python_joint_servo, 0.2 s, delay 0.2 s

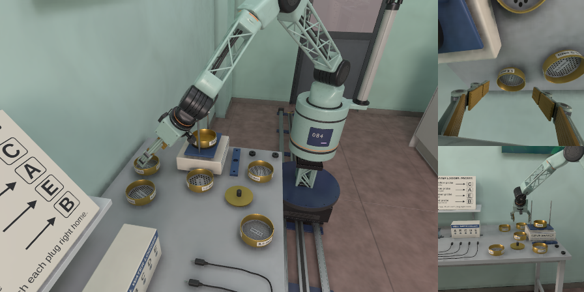R joints 37 51 83 124 -45 -72, 694 -751 95, -16 -61 -78, 97 -26 0, 126. Torso joints 35. Base. Camera 1485 -329 701, -82 -16 -55, -19 98 0
arm.servo_j([0.649, 0.884, 1.450, 2.167, -0.780, -1.250])
arm.gripper.move(0.126)
torso.move(0.035)
base.move(0.000, 0.000, 0.000)

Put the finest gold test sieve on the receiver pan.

arm.servo_j([0.662, 0.909, 1.442, 2.149, -0.763, -1.237])
